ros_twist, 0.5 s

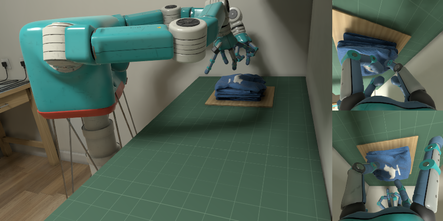R 544 15 167, 23 21 -95, -20 96 17, 50, tips 0 -31 123, 95 0 110, 0 32 123, -97 0 108. L 659 179 128, 16 -37 -92, 76 63 -13, 6, tips 0 0 123, 19 0 91, 0 -19 91, -19 0 91. Base. Camera 305 -949 393, -2 93 -37, 99 -2 -11

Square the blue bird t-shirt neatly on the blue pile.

right_twist: {linear: {x: 0.000, y: 0.000, z: 0.000}, angular: {x: 0.00, y: 0.00, z: 0.00}}
right_gripper: {position: 0.050}
right_thumb: {thumb_x: 0.000, thumb_y: 0.000, thumb_z: 0.000}
right_index: {index_x: 0.000, index_y: 0.000, index_z: 0.000}
right_middle: {middle_x: 0.000, middle_y: 0.000, middle_z: 0.000}
right_ring: {ring_x: 0.000, ring_y: 0.000, ring_z: 0.000}
left_twist: {linear: {x: 0.028, y: 0.013, z: -0.066}, angular: {x: -0.20, y: 0.01, z: -0.04}}
left_gripper: {position: 0.006}
left_thumb: {thumb_x: 0.000, thumb_y: 0.000, thumb_z: 0.000}
left_index: {index_x: 0.000, index_y: 0.000, index_z: 0.000}
left_middle: {middle_x: 0.000, middle_y: 0.000, middle_z: 0.000}
left_ring: {ring_x: 0.000, ring_y: 0.000, ring_z: 0.000}
cmd_vel: {linear: {x: 0.000, y: 0.000}, angular: {z: 0.000}}
